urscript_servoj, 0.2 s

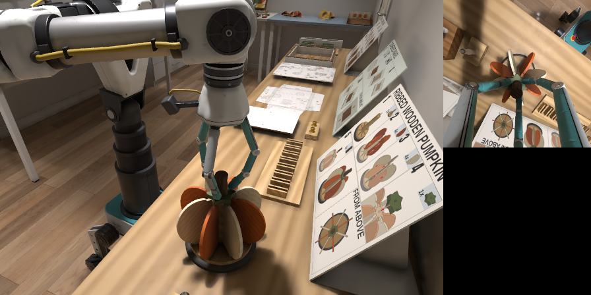R joints 108 58 -95 89 -84 95 113, 563 -310 955, 0 0 -100, -13 99 0, 29, tips 0 -22 199, 19 9 199, -14 13 199. Torso joints 282. Camera 757 -675 1303, -40 75 -53, 88 48 1
servoj([1.8790, 1.0198, -1.6667, 1.5556, -1.4704, 1.6611, 1.9704])
rq_move(213)
set_thumb([0.000, -0.022, 0.199])
set_index([0.019, 0.009, 0.199])
set_middle([-0.014, 0.013, 0.199])
set_torso([0.282])

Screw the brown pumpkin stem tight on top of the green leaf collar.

rq_move(193)
set_thumb([0.000, -0.028, 0.199])
set_index([0.024, 0.013, 0.199])
set_middle([-0.024, 0.015, 0.199])
